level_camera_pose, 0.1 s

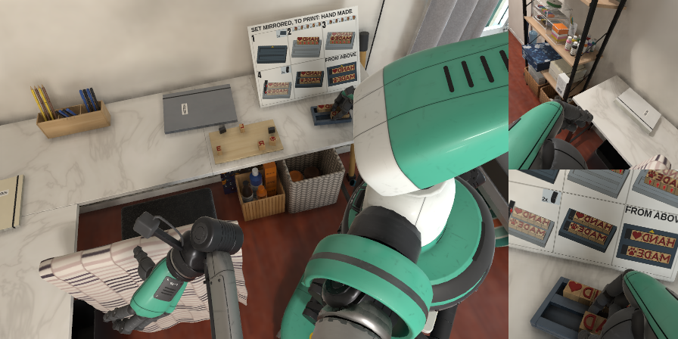R 249 947 915, -45 89 -4, -9 0 100, 10, tips 16 30 124, 15 65 126, 7 45 63, -10 43 56, -22 41 51. L -259 603 189, -72 60 36, 28 -22 93, 96, tips 15 12 123, 21 -106 124, 4 -106 125, -13 -107 122, -28 -104 102. Base. Camera 981, -4 81 58, 100 5 0
R562737479455589496491500600010t500500500i500500500m500500500r500500500l500500500 L435651297428560536528478593096t500500500i500500500m500500500r500500500l500500500 B500500500

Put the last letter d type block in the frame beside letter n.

R562736478455589496491500600012t500499500
